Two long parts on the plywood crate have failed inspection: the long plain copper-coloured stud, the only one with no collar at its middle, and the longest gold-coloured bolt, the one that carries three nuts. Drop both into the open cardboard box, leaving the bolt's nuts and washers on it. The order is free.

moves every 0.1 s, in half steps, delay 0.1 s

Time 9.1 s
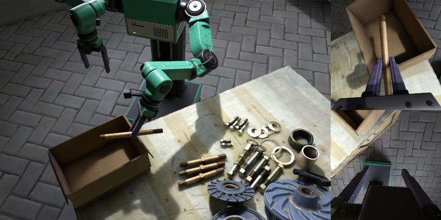C551 R425694464500600500405500532080e391645530 L457718402453584473480519596017e528696472

L395500496494496503500e414476506
L402500497494496503500e414470509
L424500499e429472513
L450500501496498501500e450478512
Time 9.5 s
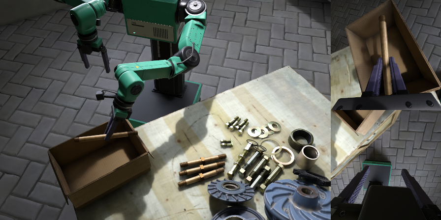C551 R425694464500600500405500532080e391645530 L434719400453582468477523595017e510690473

L477498503
L496496501
hold
hold
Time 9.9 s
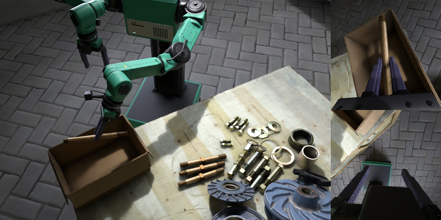C551 R425694465500600500405500532080e391645530 L427719400453582467476525594017e503687475

hold
hold
R503498506
R503496506 L506496503
hold
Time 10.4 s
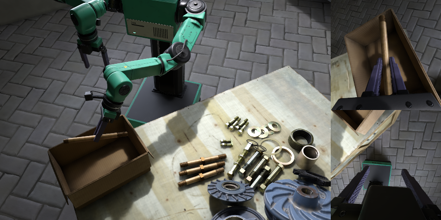C551 R426694465500600500405500532080e391645530 L427719400453582467476524594017e503687475

L503496503500500503500
hold
hold
L501516507500500500500
